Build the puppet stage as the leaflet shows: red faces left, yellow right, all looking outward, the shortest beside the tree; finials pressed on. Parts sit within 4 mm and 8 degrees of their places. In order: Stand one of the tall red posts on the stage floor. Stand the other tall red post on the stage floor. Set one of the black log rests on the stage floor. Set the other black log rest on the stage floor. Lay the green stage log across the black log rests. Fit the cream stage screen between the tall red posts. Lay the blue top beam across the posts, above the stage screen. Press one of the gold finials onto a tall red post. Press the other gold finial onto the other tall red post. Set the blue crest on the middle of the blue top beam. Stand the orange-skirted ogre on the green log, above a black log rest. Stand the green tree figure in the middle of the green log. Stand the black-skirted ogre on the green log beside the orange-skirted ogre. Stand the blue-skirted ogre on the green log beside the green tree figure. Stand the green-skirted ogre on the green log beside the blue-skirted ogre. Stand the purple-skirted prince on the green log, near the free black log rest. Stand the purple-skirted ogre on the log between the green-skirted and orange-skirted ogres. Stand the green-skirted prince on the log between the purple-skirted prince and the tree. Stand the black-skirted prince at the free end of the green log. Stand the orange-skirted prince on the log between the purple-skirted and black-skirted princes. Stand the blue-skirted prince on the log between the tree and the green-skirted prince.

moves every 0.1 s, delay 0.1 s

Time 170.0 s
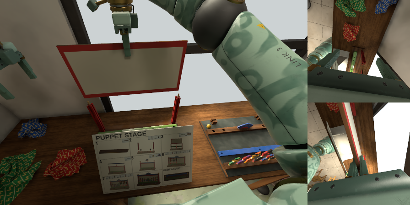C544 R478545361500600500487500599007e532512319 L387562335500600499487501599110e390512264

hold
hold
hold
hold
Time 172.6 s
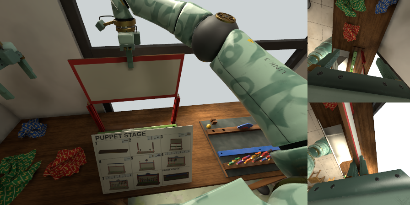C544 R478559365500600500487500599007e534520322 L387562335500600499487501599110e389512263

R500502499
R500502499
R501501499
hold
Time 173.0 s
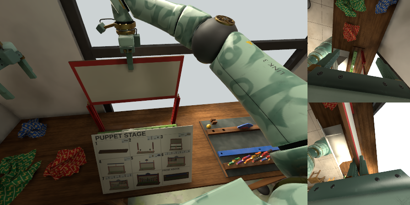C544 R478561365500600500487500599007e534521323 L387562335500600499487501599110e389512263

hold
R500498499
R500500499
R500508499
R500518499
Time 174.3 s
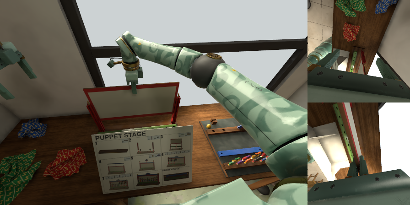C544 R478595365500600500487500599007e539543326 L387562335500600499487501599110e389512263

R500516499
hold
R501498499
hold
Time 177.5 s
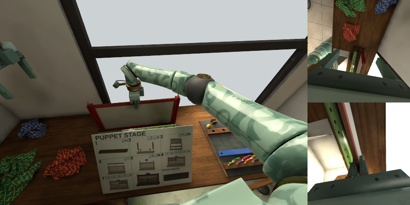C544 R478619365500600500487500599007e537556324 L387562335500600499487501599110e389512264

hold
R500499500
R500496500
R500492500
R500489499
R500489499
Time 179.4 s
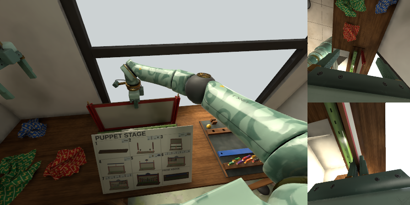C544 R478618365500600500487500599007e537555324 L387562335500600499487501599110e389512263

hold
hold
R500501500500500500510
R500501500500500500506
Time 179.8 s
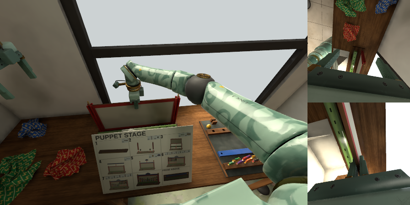C544 R478619365500600500487500599016e537556324 L387562335500600499487501599110e389512264

hold
hold
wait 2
R501499499500500500487
hold
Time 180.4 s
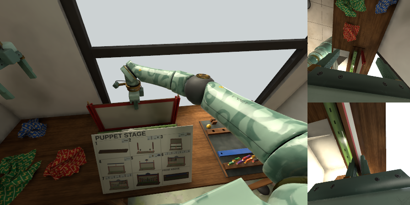C544 R478619365500600500487500599006e537556324 L387562335500600499487501599110e389512264

hold
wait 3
R500495500
R500492500e500500500
R500489500
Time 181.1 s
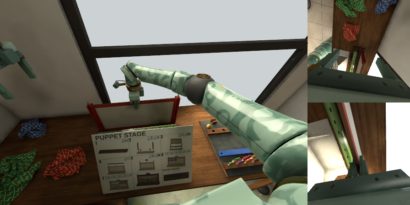C544 R478618365501600500487500599007e537556324 L387562335500600499487501599110e389512263

R500490499
R500492499
R500495499
hold
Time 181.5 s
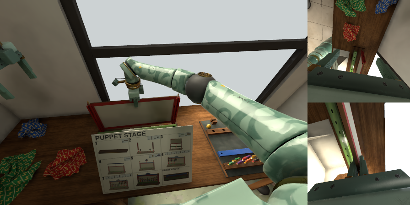C544 R478615365501600500487500599007e537555324 L387562335500600499487501599110e389512263

hold
R501502500
R501505500500500501500
R500506499
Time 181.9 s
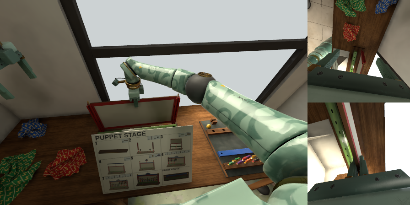C544 R478616365500600500487500599007e537555324 L387562335500600499487501599110e389512263

R500505499
R500504499
R500503499
R500501499
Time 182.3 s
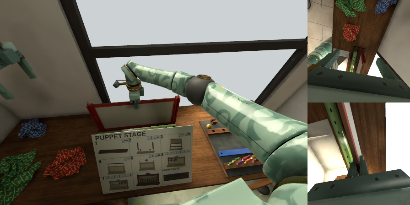C544 R478619365500600500487500599007e537556324 L387562335500600499487501599110e389512263

R500500500
hold
hold
R500501500500500500510
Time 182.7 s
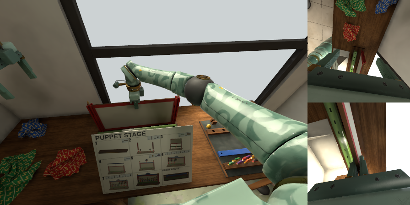C544 R478619365500600500487500599007e536557324 L387562335500600499487501599110e389512264

R500501499500500500506
R501500499
R501499500
hold
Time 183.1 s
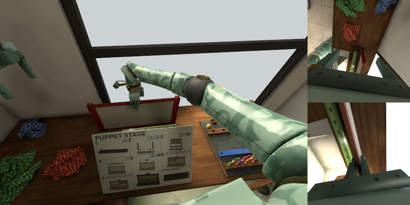C544 R478619365500600500487500599013e536557324 L387562335500600499487501599110e389512264

hold
hold
hold
hold
R500499499500500500487
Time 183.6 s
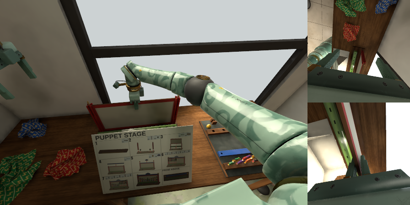C544 R478619365500600500487500599013e536557324 L387562335500600499487501599110e389512263

hold
hold
hold
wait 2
R501496500
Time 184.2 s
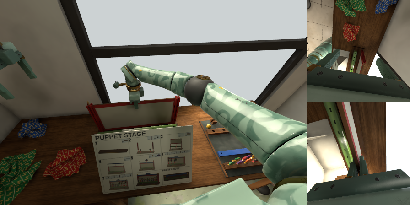C544 R478619365500600500487500599007e536557324 L387562335500600499487501599110e389512263

R501492500
R500489499
R500490499
R500492499
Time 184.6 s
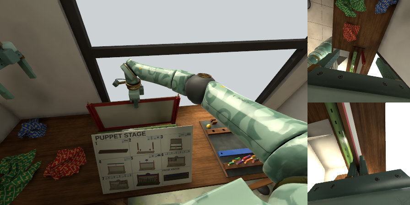C544 R478616365500600500487500599007e537555324 L387562335500600499487501599110e389512263

hold
hold
hold
R500502500
R500505500
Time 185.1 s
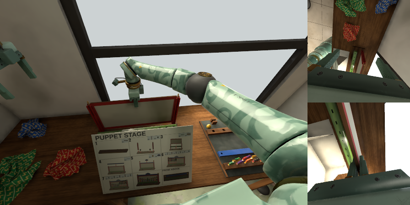C544 R478615365500600500487500599007e537554324 L387562335500600499487501599110e389512263

R500505499
R500504499
R500504499
R501504499
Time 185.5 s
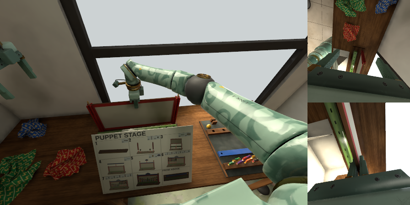C544 R478618365500600500487500599007e537556324 L387562335500600499487501599110e389512263

hold
hold
R500501500500500500510
R500501500500500500506
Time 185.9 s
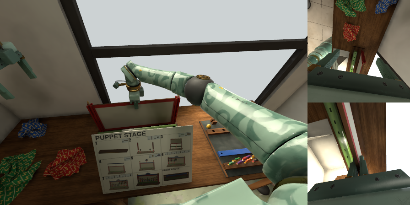C544 R478619365500600500487500599007e536556324 L387562335500600499487501599110e389512264

hold
hold
hold
hold
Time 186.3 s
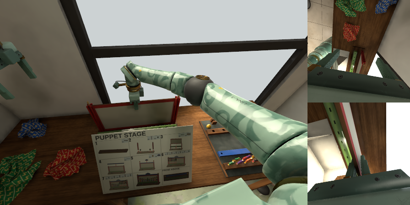C544 R477620365500600500487500599013e536557324 L387562335500600499487501599110e389512263

hold
R501485500
R502469499
R505459498
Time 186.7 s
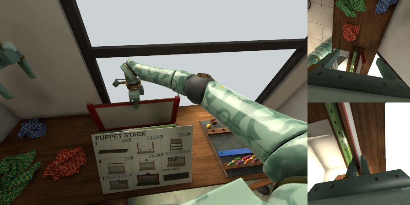C544 R478615365500600500487500599013e537555324 L387562335500600499487501599110e389512263

R512457497
R528468496
R544483494e549496507
R552493493e555503503
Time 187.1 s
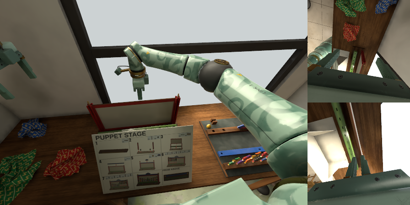C544 R487600364500600501487500599013e547546328 L387562335500600499487501599110e390512264

R554498493
R553500493
R553501492
R553501492499501500500
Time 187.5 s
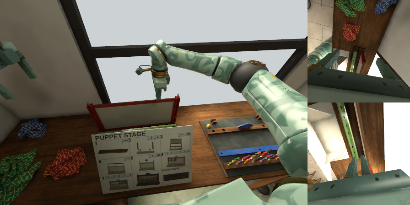C544 R510599361500600501487499599013e571547327 L387562335500600499487501599110e389512264

R554501493
R554501493
R553501493
R553501493
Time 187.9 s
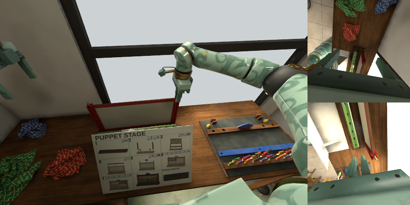C544 R533599358499600500488500599013e592546321 L387562335500600499487501599110e389512263

R553500493
R553500493500500500500
R553501493500501500500
R553501493
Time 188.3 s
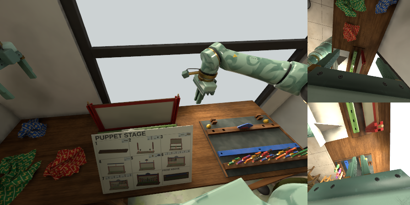C544 R557599355499600500488500599013e610545309 L387562335500600499487501599110e389512263

R552500493
R552499493
R552500493
R553500493
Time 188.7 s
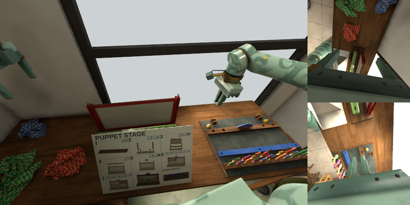C544 R580599352499600500488500599013e622543295 L387562335500600499487501599110e389512264

R553500493
R552500493
R552500492500501500500
R552500493
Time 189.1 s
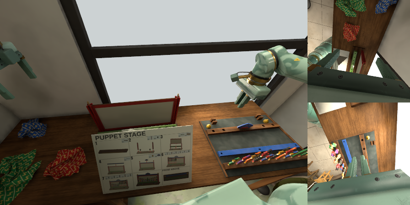C544 R606599348499600500489500599013e630540280 L387562335500600499487501599110e389512263

R550502493
R541506494
R529510496
R516507498
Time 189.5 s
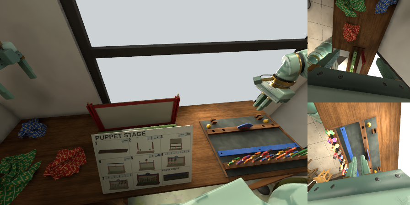C544 R623601346499600500489500599013e632539275 L387562335500600499487501599110e389512264

hold
R500500500501500499500
hold
hold
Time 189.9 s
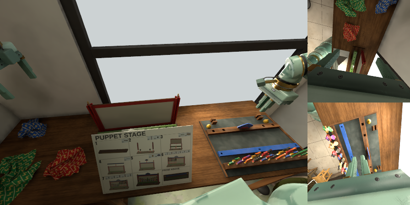C544 R626603346500600500489500599013e632539274 L387562335500600499487501599110e389512263

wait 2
R499499500
R498499500
hold
R500500500
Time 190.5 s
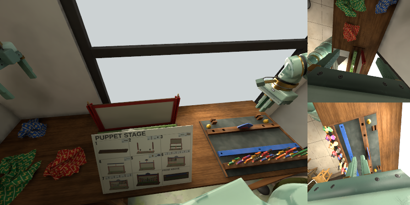C544 R626603346500600500489500599013e632539274 L387562335500600499487501599110e389512264

hold
hold
R505511496500500500539
R511524492
R516534489
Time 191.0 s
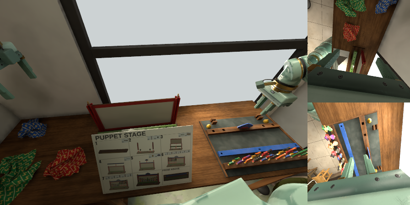C544 R627606345500600500489500599045e633539274 L387562335500600499487501599110e389512264

R520540487
R521543486
R520543486500500499500
R520543487
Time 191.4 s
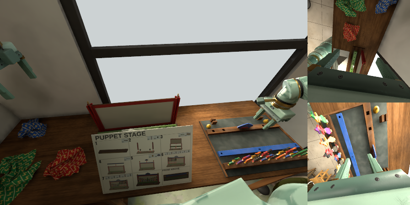C544 R637627338500600500489500599052e633540274 L387562335500600499487501599110e389512264

R520543487
R520543486
R520543486
R520543487
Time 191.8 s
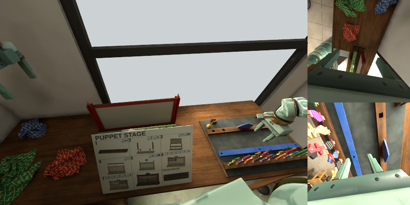C544 R644644333500600499489501599052e631543278 L387562335500600499487501599110e389512264

R519542487
R516535489500500499500
R513527491
R507515495
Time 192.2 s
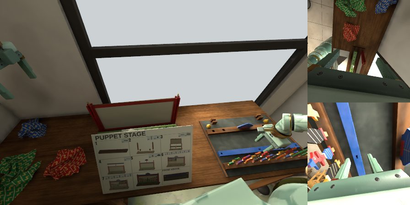C544 R652662328500600499489501599052e627553285 L387562335500600499487501599110e389512263

hold
hold
hold
R499505498e497502505
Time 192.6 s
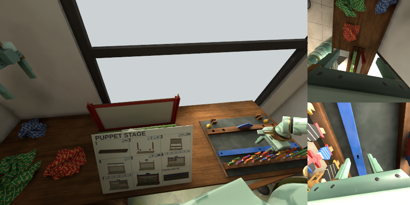C544 R653664327500600499489501599052e625556287 L387562335500600499487501599110e389512264

R498510497
R498510499
R500509499
R500506500
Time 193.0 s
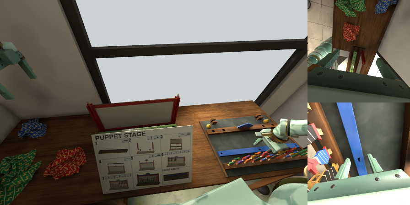C544 R653668326500600499489501599052e624559288 L387562335500600499487501599110e389512264

hold
hold
R500499499
hold
R500499499500500501460
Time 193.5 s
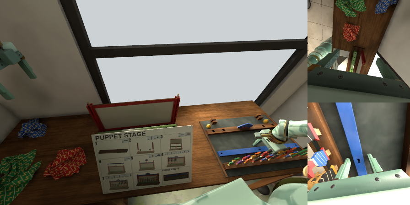C544 R653669326500600499489501599052e623560289 L387562335500600499487501599110e389512264

R500500500499500501460
R500500500500500500460
R500500500500500500473
hold
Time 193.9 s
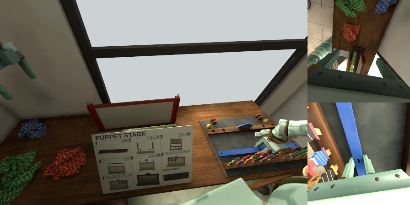C544 R653669326500600499489501599027e623561289 L387562335500600499487501599110e389512264

hold
hold
hold
R500485500 L501496505
